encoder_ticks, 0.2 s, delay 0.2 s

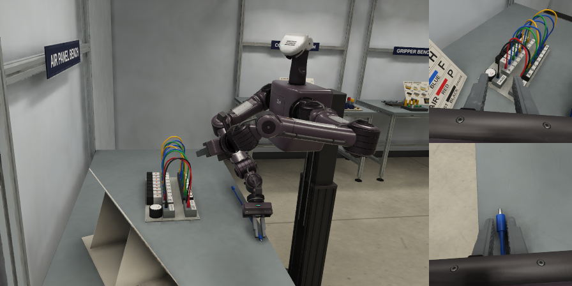R joints 65 -10 -117 84 -14 -21 -101, 271 314 16, 5 73 -68, 100 -7 0, 17. L joints 80 95 -73 109 -42 41 -113, 497 309 346, 44 -76 -48, -86 -50 0, 33. Torso joints 772. Base. Camera 705 1451 742, -20 -93 -30, -98 19 5
2787,1929,716,3001,1887,1804,898,17,2957,3133,1219,3290,1569,2516,762,33,772,0,0,2048

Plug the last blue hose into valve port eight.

2795,1935,722,3013,1880,1801,903,0,2957,3133,1219,3290,1570,2516,762,33,772,0,0,2048
